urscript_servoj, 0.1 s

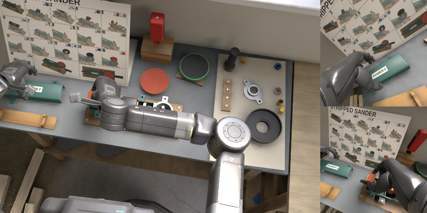R joints 82 5 -83 99 38 -74 106, 466 178 119, 0 49 -87, 100 -1 0, 14, tips 15 27 124, 15 66 125, 6 45 63, -10 42 56, -22 42 51. L joints 94 79 -100 107 64 -50 40, 491 411 62, -1 0 -100, -100 -4 1, 76, tips 15 -1 125, 24 -92 126, 7 -92 126, -10 -40 66, -21 -39 59. Torso joints 256. Base. Camera 72 -94 1143, 36 5 -93, 16 -99 0
servoj([1.4263, 0.0930, -1.4477, 1.7292, 0.6715, -1.2944, 1.8483]) # right
rq_move(218) # right
set_thumb([0.015, 0.027, 0.124]) # right
set_index([0.015, 0.066, 0.125]) # right
set_middle([0.006, 0.045, 0.063]) # right
set_ring([-0.010, 0.042, 0.056]) # right
set_little([-0.022, 0.042, 0.051]) # right
servoj([1.6412, 1.3765, -1.7396, 1.8620, 1.1128, -0.8794, 0.7061]) # left
rq_move(53) # left
set_thumb([0.015, -0.001, 0.125]) # left
set_index([0.024, -0.092, 0.126]) # left
set_middle([0.007, -0.092, 0.126]) # left
set_ring([-0.010, -0.040, 0.066]) # left
set_little([-0.021, -0.039, 0.059]) # left
set_torso([0.256])
set_base([0.000, 0.000, 0.0000])

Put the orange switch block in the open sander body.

servoj([1.3957, 0.0981, -1.4630, 1.7287, 0.6369, -1.2727, 1.8575]) # right
rq_move(255) # right
set_thumb([0.016, 0.041, 0.120]) # right
set_index([0.017, 0.053, 0.121]) # right
set_middle([0.006, 0.044, 0.062]) # right
set_ring([-0.011, 0.042, 0.056]) # right
set_little([-0.021, 0.041, 0.052]) # right
servoj([1.6408, 1.3773, -1.7399, 1.8621, 1.1131, -0.8783, 0.7054]) # left
rq_move(52) # left
set_ring([-0.010, -0.040, 0.065]) # left
